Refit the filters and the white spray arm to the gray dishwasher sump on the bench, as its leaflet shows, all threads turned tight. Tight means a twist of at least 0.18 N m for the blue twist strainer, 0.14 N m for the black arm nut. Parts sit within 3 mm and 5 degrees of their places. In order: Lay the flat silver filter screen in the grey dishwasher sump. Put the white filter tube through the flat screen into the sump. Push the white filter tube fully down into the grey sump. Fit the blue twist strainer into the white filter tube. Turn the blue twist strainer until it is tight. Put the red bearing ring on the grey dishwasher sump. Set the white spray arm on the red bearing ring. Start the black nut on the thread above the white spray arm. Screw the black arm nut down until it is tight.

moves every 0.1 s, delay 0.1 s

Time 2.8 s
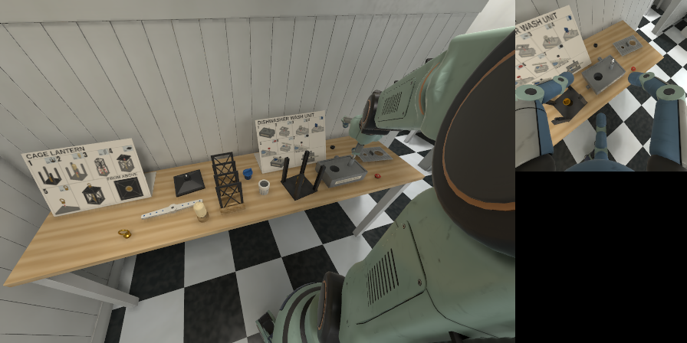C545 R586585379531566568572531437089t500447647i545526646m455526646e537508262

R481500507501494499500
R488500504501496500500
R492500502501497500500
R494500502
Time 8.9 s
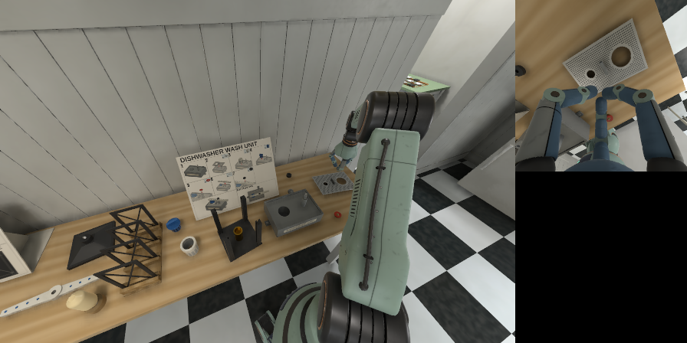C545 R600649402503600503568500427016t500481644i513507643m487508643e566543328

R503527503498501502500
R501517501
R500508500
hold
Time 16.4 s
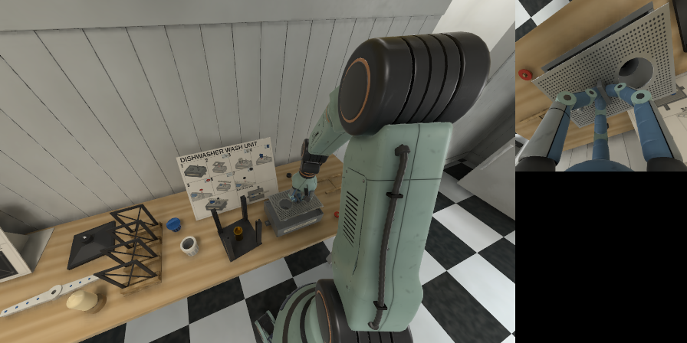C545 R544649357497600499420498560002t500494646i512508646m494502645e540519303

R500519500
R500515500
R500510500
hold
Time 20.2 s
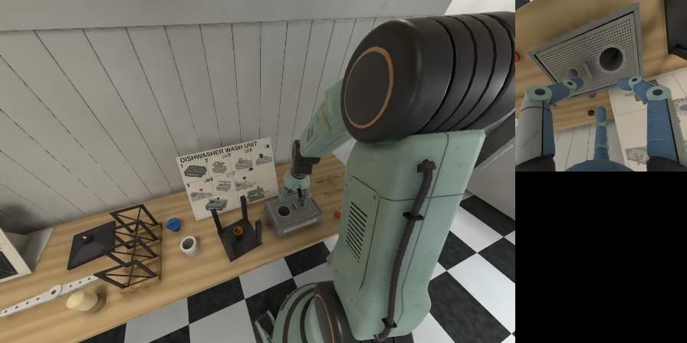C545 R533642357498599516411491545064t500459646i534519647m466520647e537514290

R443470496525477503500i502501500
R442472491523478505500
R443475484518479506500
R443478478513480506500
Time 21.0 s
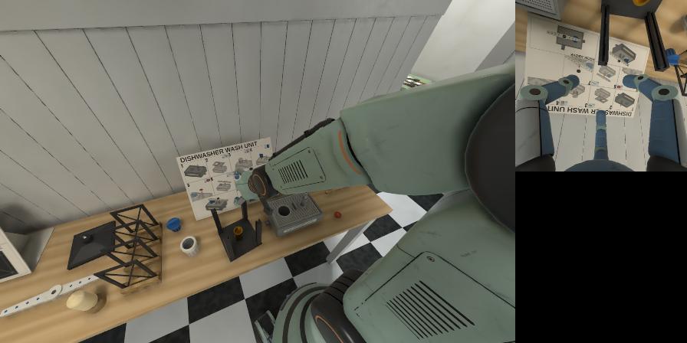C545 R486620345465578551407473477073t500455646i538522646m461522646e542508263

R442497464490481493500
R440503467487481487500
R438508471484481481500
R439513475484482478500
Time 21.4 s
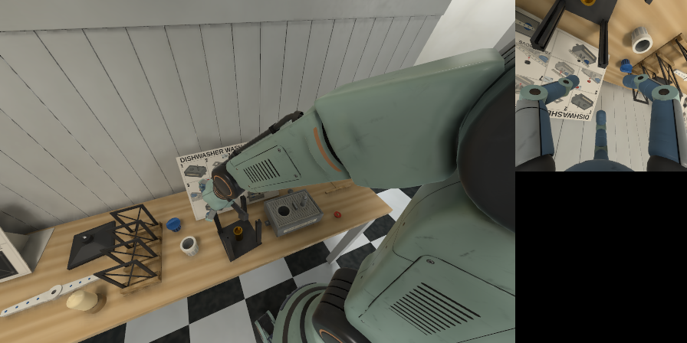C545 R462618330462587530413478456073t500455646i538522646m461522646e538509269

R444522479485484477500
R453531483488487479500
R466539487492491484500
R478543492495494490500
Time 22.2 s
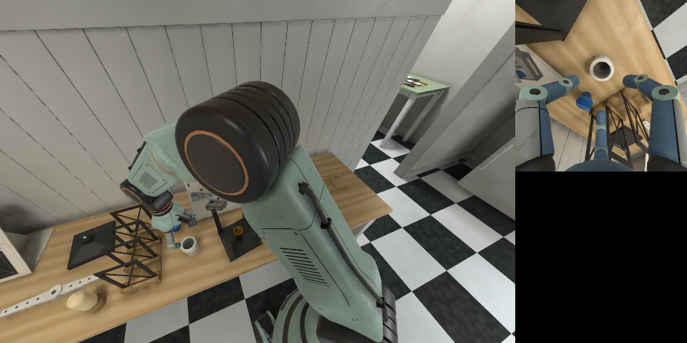C545 R433645317501600500424500435073t500455646i538522646m461522646e496528289

R500509500
R500507500
hold
hold
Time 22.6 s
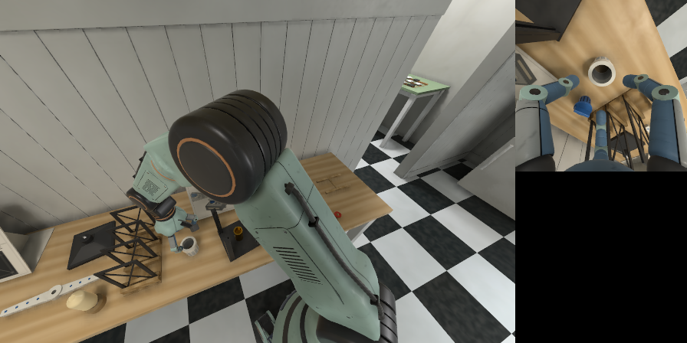C545 R433650317500600500424500435073t500455646i538522646m461522646e493530290

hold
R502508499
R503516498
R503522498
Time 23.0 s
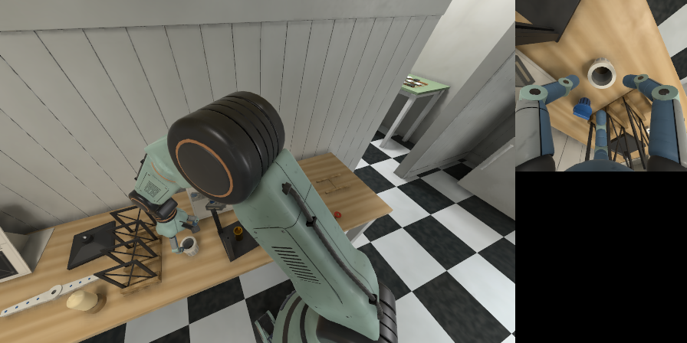C545 R434653317500600500424500435073t500455646i538522646m461522646e493531291

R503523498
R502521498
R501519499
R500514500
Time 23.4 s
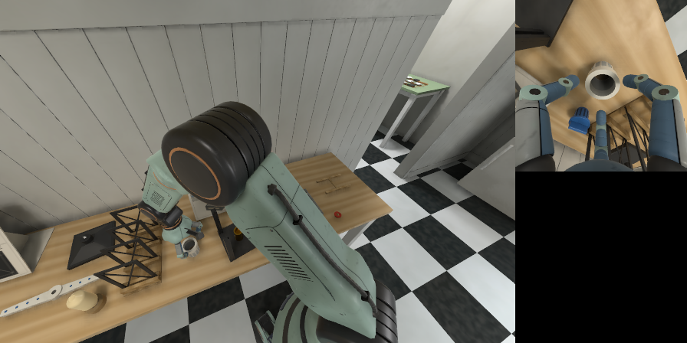C545 R435662316500600500424500435073t500455646i538522646m461522646e489534292

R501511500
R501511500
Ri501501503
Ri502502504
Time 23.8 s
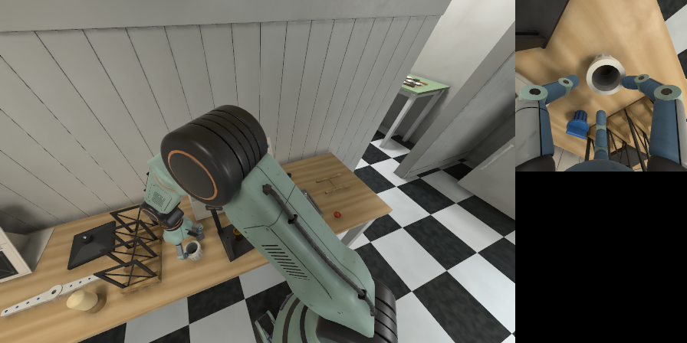C545 R434663316500600498424499435072t500455646i537521643m461522646e488536294

Ri503502505
R500508502
R500501502502500500500i503502505
R502492501
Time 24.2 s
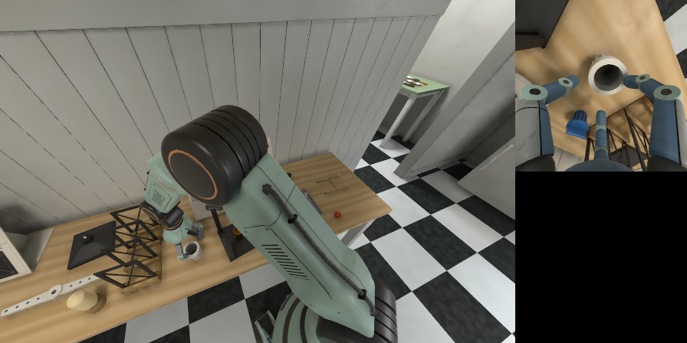C545 R434663316500600497424498435074t500455646i540524646m461522646e488536294

R506482496i500499503
R510475490503500501500i499499501
R511481489i498499498
R510491491i498499497
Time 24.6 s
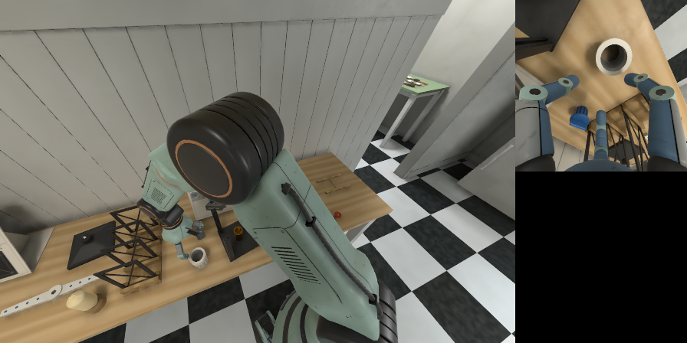C545 R438655314500600500424499435075t500455646i541524649m461522646e493531291

Ri499499498
hold
hold
hold
R504500492
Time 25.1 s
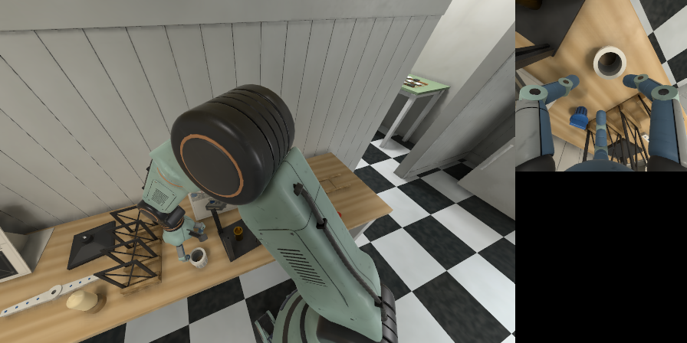C545 R440654312500600500424500435073t500455646i539522647m461522646e495528289

R506500486
R506500486
R505501489
R503500493
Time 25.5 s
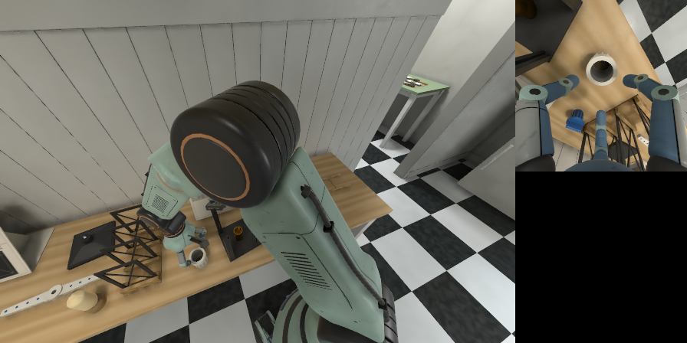C545 R442654307500600500424500435073t500455646i539522647m461522646e496527287

R502500495
R501500497
hold
hold
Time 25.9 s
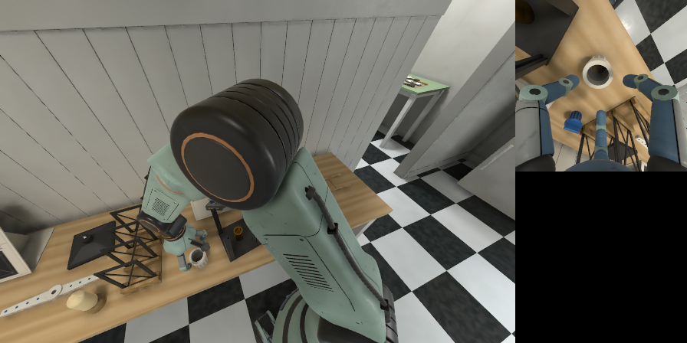C545 R443654305500600500424500435073t500455646i539522647m461522646e497526286

hold
R504505500500499500500
R508511500
R509515500
R507516501
R504517501
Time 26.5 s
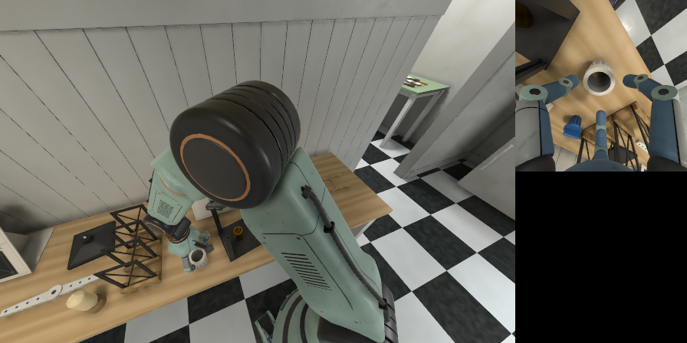C545 R445657305500600500424500434073t500455646i539522647m461522646e496527287

R502516500
R500512500
R500507500
R500504500
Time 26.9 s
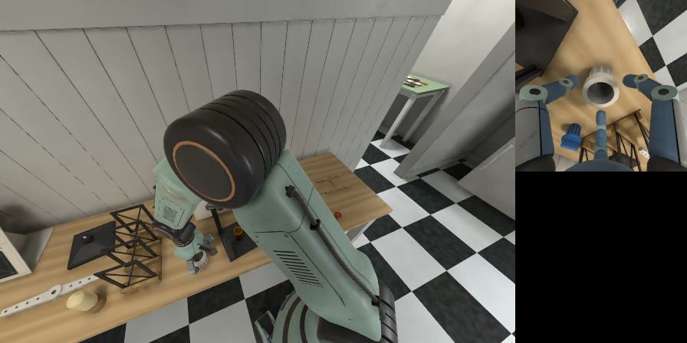C545 R446665305500600500424500435073t500455646i539522647m461522646e493530289

hold
hold
hold
Rt500512500i490494500m510494500
hold
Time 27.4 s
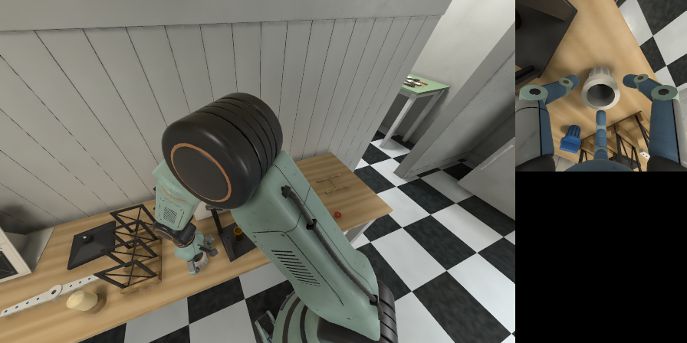C545 R446666305500600500424500435073t500455646i539522647m461522646e492530289

Rt500512500i489494500m510494500
Rt500504499i494497498m505497499
Rt500515495i480488492m520489492
Rt500526489i467480482m534481482
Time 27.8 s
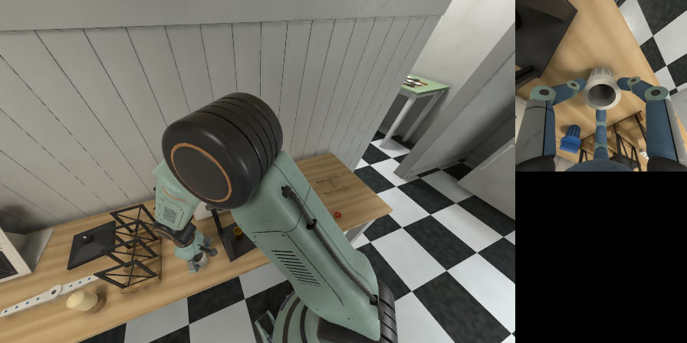C545 R446665305500600500424500435054t500466647i530518647m469518647e492530289

Rt500531485i462478476m539478476
Rm537479477
hold
Rt500529486
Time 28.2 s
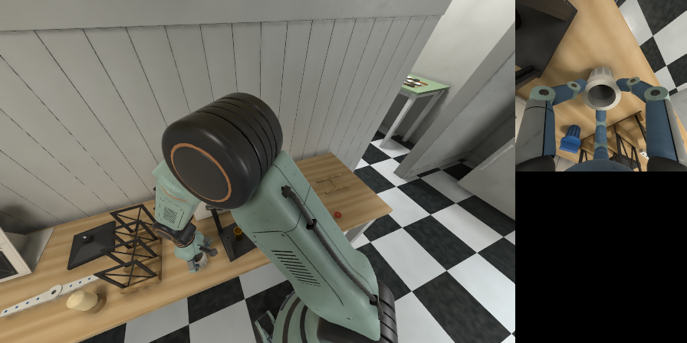C545 R446666305500600500424500435050t500468646i528517646m471517646e492530289

Ri464478477
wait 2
R500492500
R500481500
R500469500
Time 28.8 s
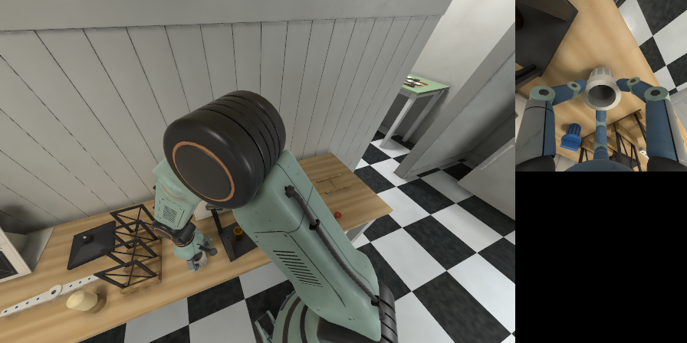C545 R446663305500600500424500435050t500468645i528517646m471517646e493530288

R500458500
R501446500
R502440501501500500500
R506437506501503503500
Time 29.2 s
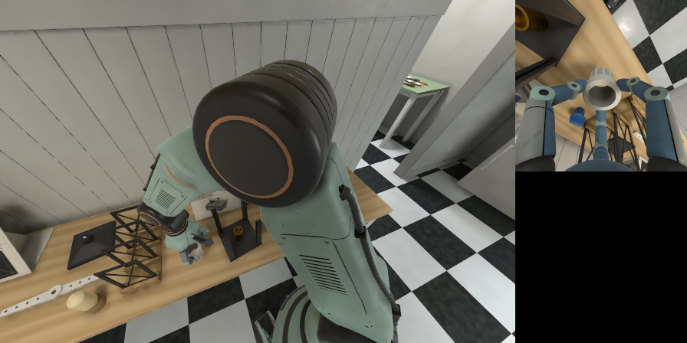C545 R446643305499600500424500435050t500468645i528517646m471517646e504521284

R511439513502506508500
R522449524505512515500
R531460534509517521500
R538472541512519522500
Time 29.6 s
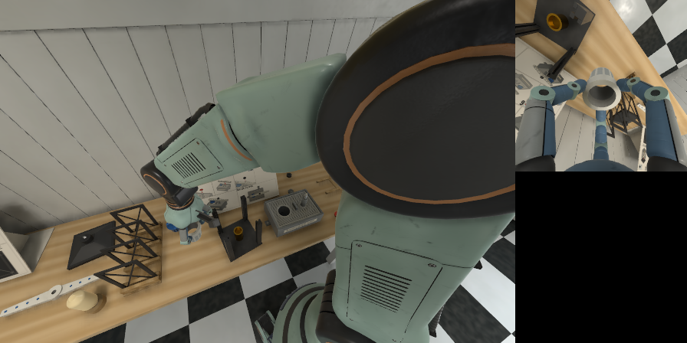C545 R453619313483598507417490445050t500468645i528517646m471517646e525512276

R542481544513520520500
R546489543512520514500
R549495542510519508500
R552502539506518502500
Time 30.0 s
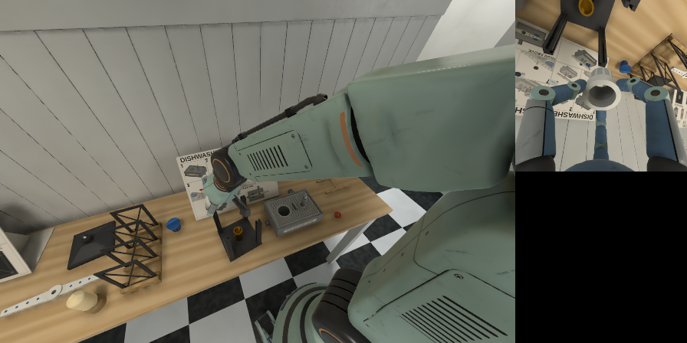C545 R468612330464589529410475464050t500468645i528517646m471517646e544508263

R554507535502518498500
R556512531496518494500
R558517526491518492500
R558522520486518491500
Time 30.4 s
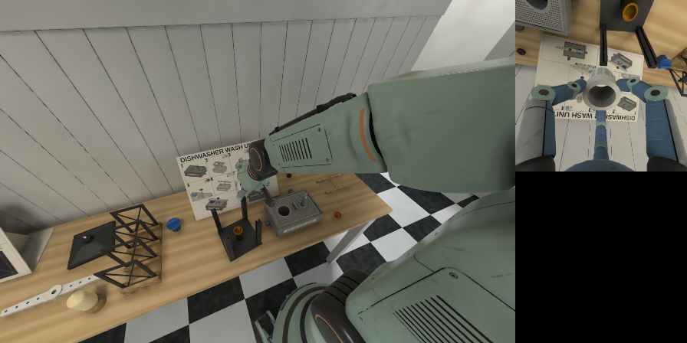C545 R494615347476589539403478492050t500468645i528517646m471517646e544508260

R557526514482519491500
R556531510479519492500
R552536507479518493500
R541541505482515495500t500529487i464477477m538480477
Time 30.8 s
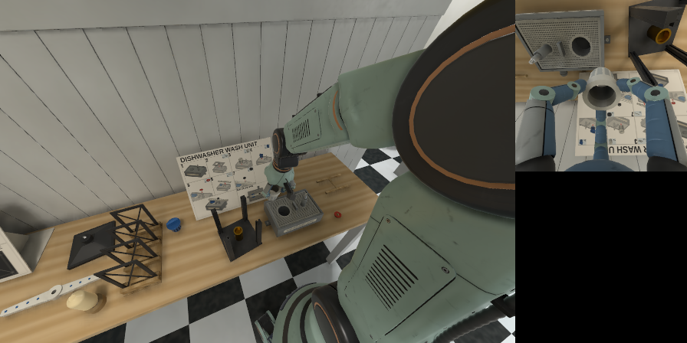C545 R519626351494598517403490523050t500468645i528517646m471517646e538509272

R528542503487510497500
R516538502493506498500
R507531501497503499500
R502521499
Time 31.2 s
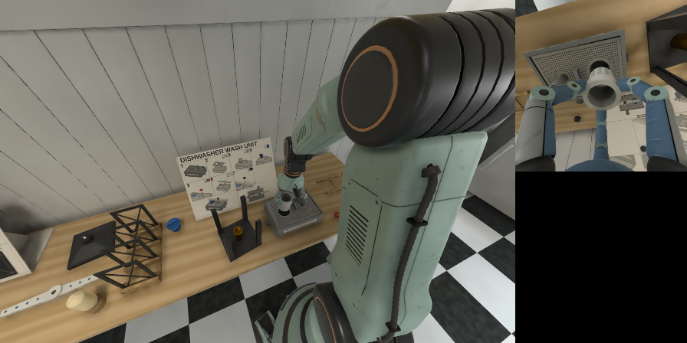C545 R529643352499600501407498537050t500468645i529517646m471517646e536515291

R500513499
R500506500
hold
hold
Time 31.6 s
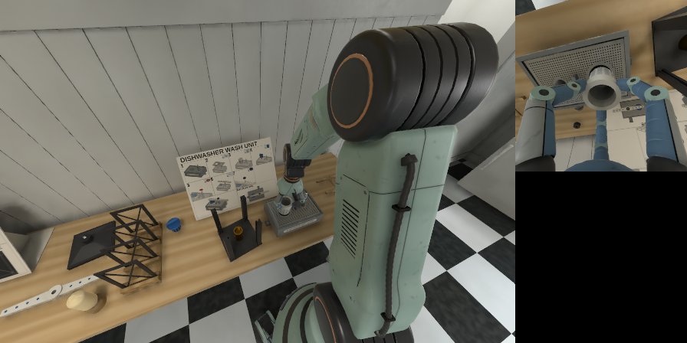C545 R530648352499600501407499537050t500468645i529517646m471517646e535517297

hold
R500501500
R501504500
R501505500500501500500
R501505500501504500500
R500504499501508500500
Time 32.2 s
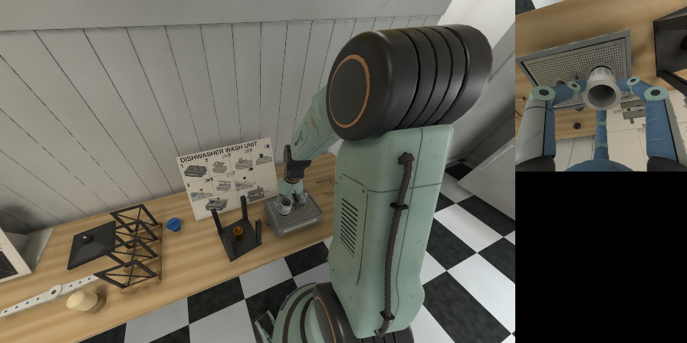C545 R530649352499600501407499537050t500468645i529517646m471517646e535517298

R500504499500513500500
R500505500500517501500
R500505501500518501500
R500504500500517500500
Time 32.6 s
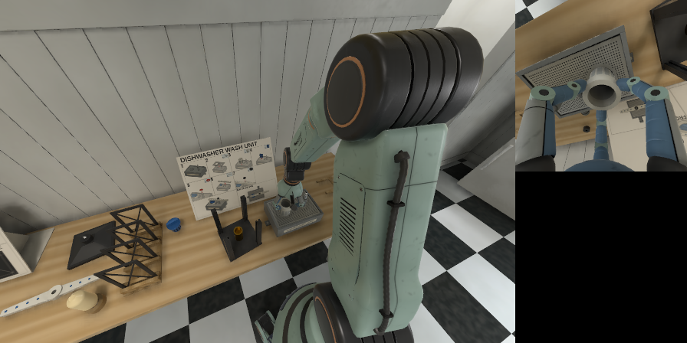C545 R530651352499600502416498554050t500468645i529517646m471517646e535518299

R500503500500515500500m537478477
R500504499500510500500
R500506500500505500500
R499508500i461480477m534476478
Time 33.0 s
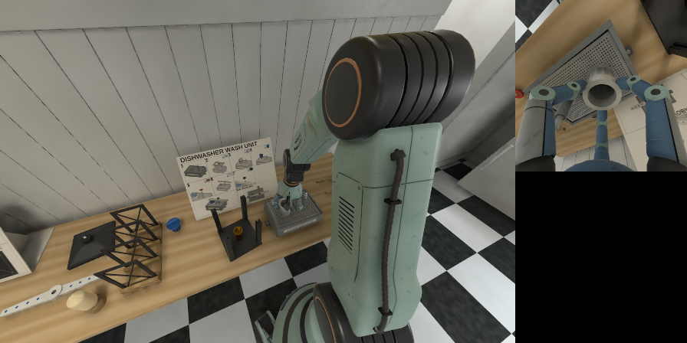C545 R530652352499600502429498570050t500468645i531515646m473518645e535518300

R499510500
R500500501
R500498500t500530486m535478479
hold
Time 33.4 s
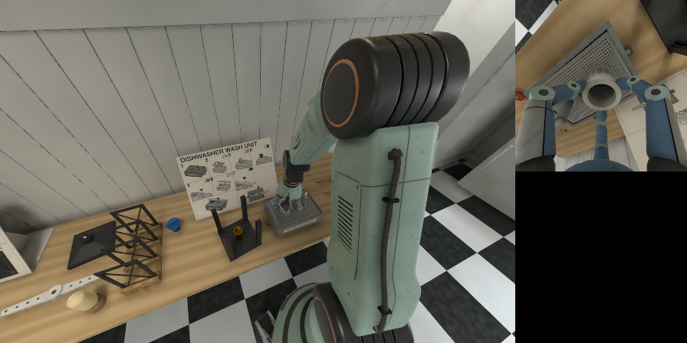C545 R530653352499600502430498571050t500468646i530515646m472517645e535519300

hold
hold
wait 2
R499501500500496500500
R499502500500490500500
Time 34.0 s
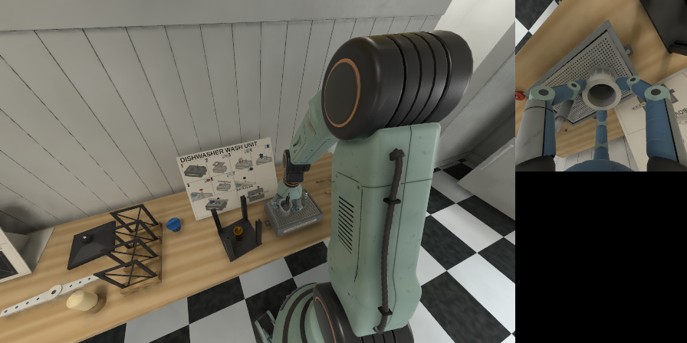C545 R530653352499600502429498571050t500468645i530516646m472517645e535519300

R500503500500486500500
R501504501500484500500i464478477m537481478
R500505501500482500500i466476478m539482478
R500507501500482500500i469475479m541484478
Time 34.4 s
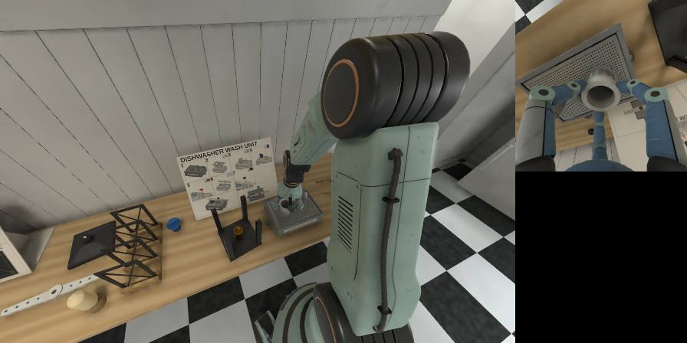C545 R530653352499600502416498555049t500468645i525519645m468514645e535519301

R500507501499485500500
R500507501499489500500i470474480m542485478
R500508501500494500500
R499510500i470473480m542485478
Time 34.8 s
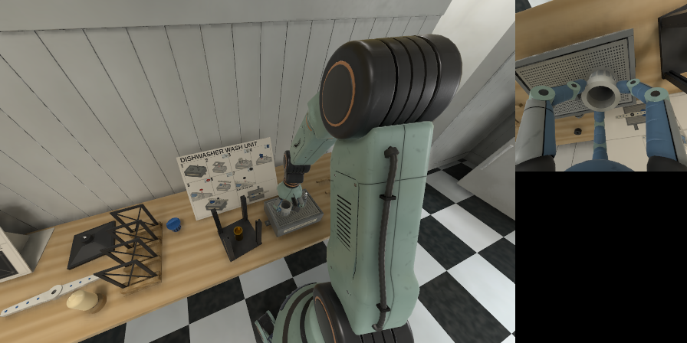C545 R530654352498600501408498539049t500468645i526518645m469515645e535519302

R500500501500500500500m542484477
R500498500500499500500
R499500500500499500500t500529487i466474478
hold
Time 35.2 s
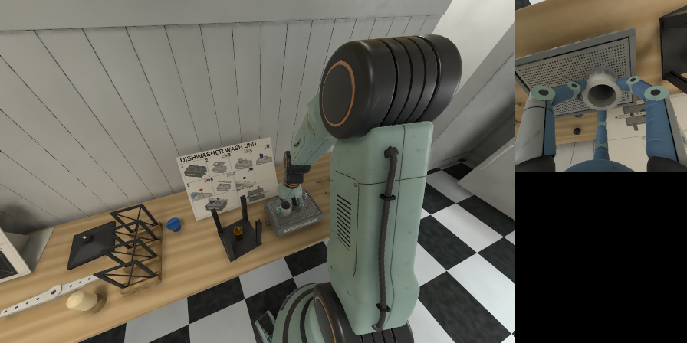C545 R530655352498600502408498538050t500468645i530516646m472518645e535520302

Ri464476477m538481478
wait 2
R500501499500502500500
R500502499500507500500
R499503499500512500500
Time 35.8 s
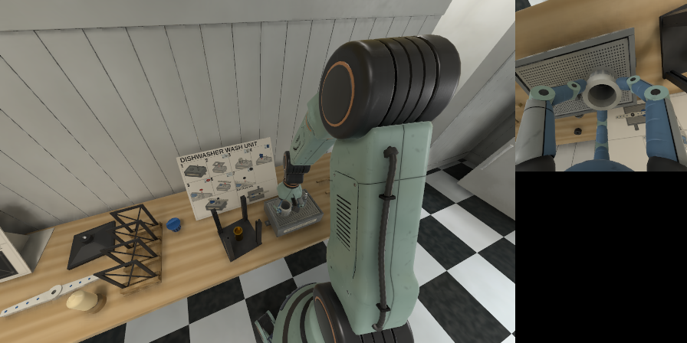C545 R530655352499600502409498541050t500468645i530515646m473519645e535520302

R499505499500516500500
R499506498500518500500i460480477m534478479
R499507498499518500500i458482477m530476480
R498508498499516501500
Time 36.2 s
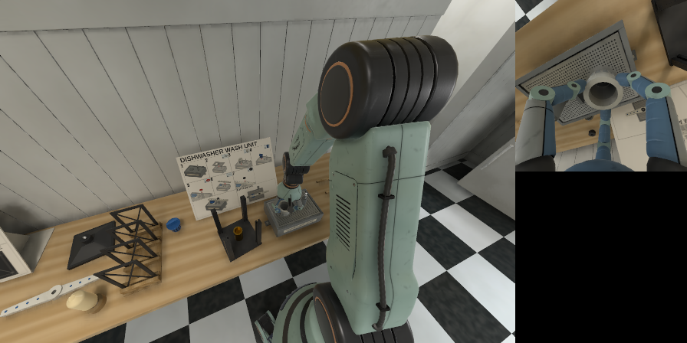C545 R530655352499600502420498560050t500468645i535511646m478522644e534520303

R498509499500512501500i456484477m528474481
R499509499500508500500
R499510499i456485477m528474481
R499511499
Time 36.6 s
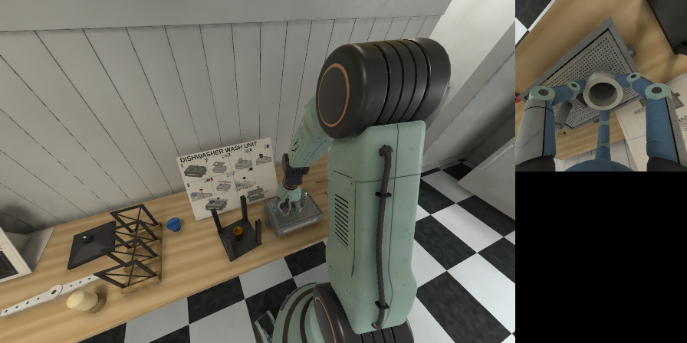C545 R530657352500600502430498571050t500468645i534513646m477520644e534520304

R500499500500500500500i458482477m531476480
hold
R499498500i461479477m535478478
hold
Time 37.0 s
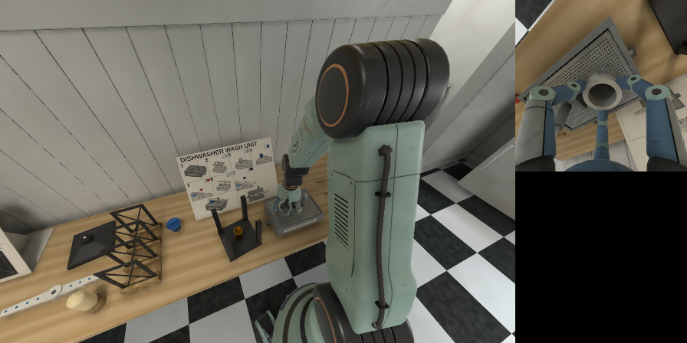C545 R530657352500600502430498571050t500468645i531515646m474519645e534521304

hold
hold
R500500500
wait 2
Ri462478477m536479477
Rt500522491i470482485m529484485
Rt500508498i489494497m510494497
Rt500499500i501501500m499500500
Rt500497500i502502500m497501500
Rt500496500i504502500m496502500
Rt500492500i505505500m492503500
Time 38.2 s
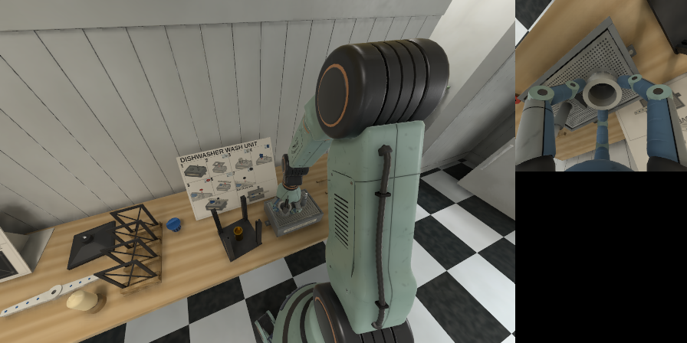C545 R530657352500600502430498571055t500466646i534516646m472520646e534521304

Rt500493501i503504500m493502501
Ri501503500m495500501
hold
hold
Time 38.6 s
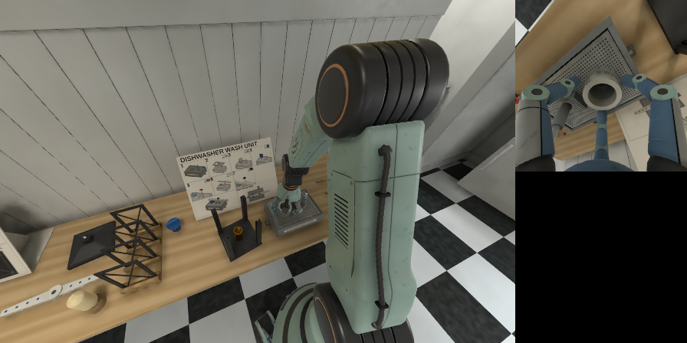C545 R530657352500600502430498571068t500458646i537520646m464522646e534521304

R500493499i500501500
R500487499499501501500
R500488499
R500491500500500500500
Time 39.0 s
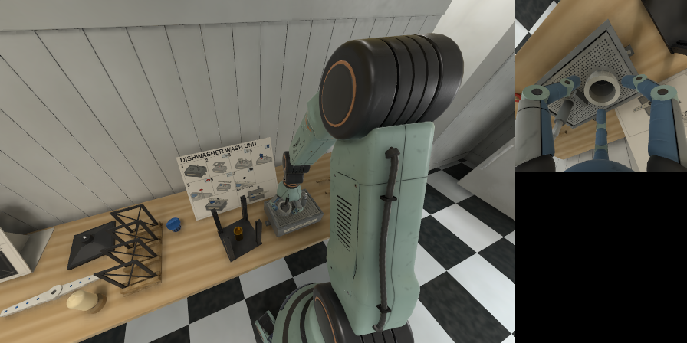C545 R530654352499600502430498572069t500458647i537521646m464521647e535519302

hold
hold
hold
Rt500512500i490494500m510494500
hold
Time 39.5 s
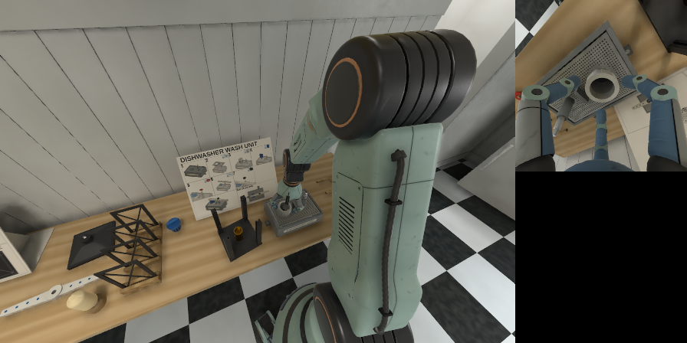C545 R530652352499600502430498572069t500458647i537521646m464521647e535518300

Rt500510500i490494500m509494500
Rt500508498i490494497m510494497
Rt500502500i497499500m502499500
Rt500509497i490495496m510494496
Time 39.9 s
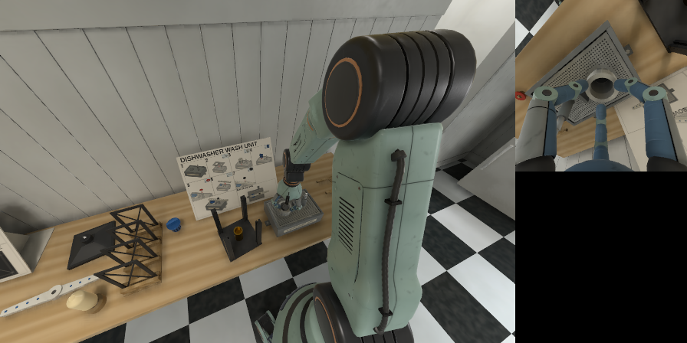C545 R530652352499600502430498572042t500471646i525514646m475514646e535518300

Rt500499501i502501501m498501501
Rt500497501
hold
hold
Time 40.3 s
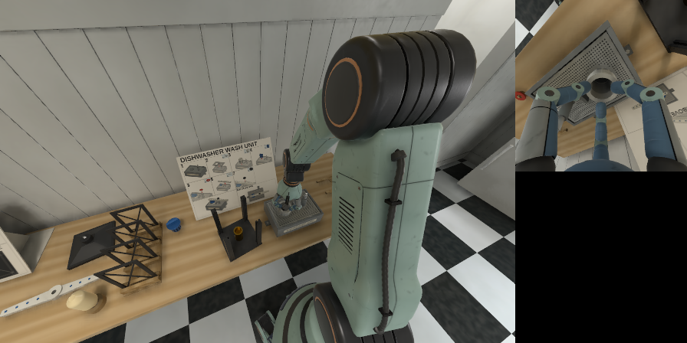C545 R530652352499600502430498572037t500473646i523513645m477513646e535518300

Ri501501501
R500501500
R500503500
R499505500
R499506500
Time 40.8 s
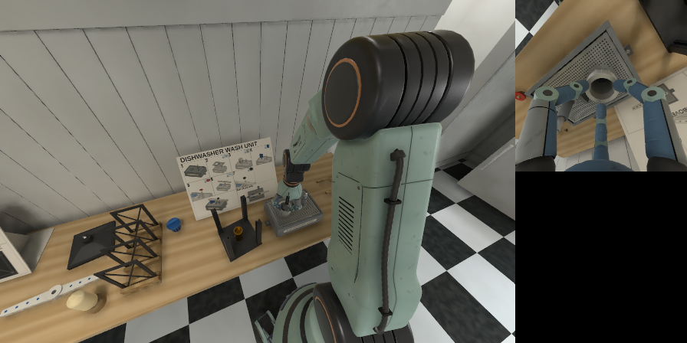C545 R530653352499600502430498572042t500471646i525515647m475514646e535519300

R500505500
R501507500
R500509500m500501501
R500511499m499501501
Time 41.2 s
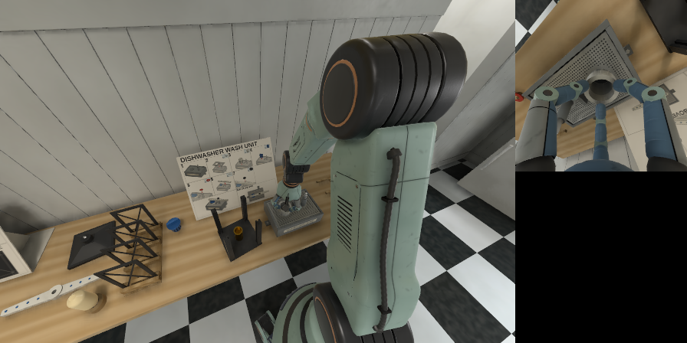C545 R530654352499600503430497572042t500471646i526514646m475514646e535519302

R501512499m499501502
R501512499
R501512499m499501502
R500512499
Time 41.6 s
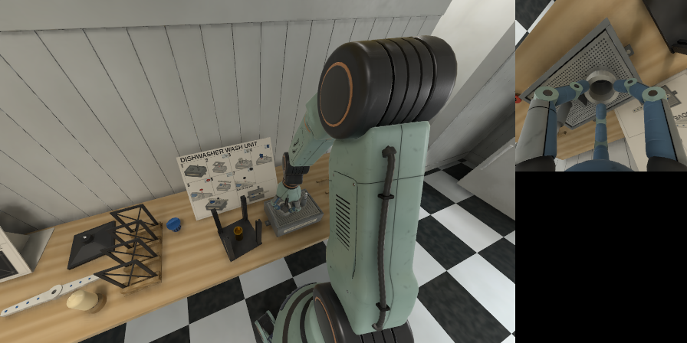C545 R530656352499600503430497572042t500472646i525515646m475514646e534520303

R500512499t500499501
R500512499
R500512499i500499501
R500513499m499502502
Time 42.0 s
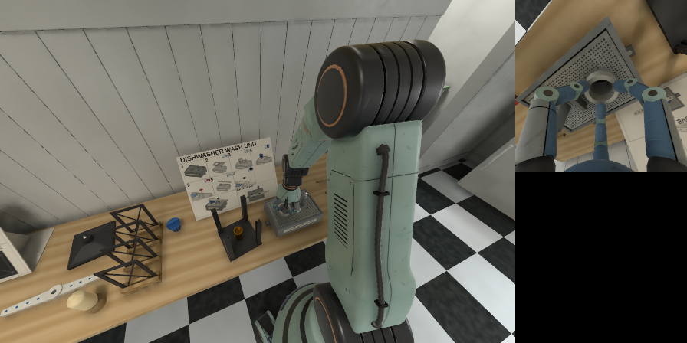C545 R530658352499600503430498572041t500472646i525515646m475514646e534521305

R500514499i500500502
R500500501500500500500
R500500500499500500500m499504502
R500502500m500502500
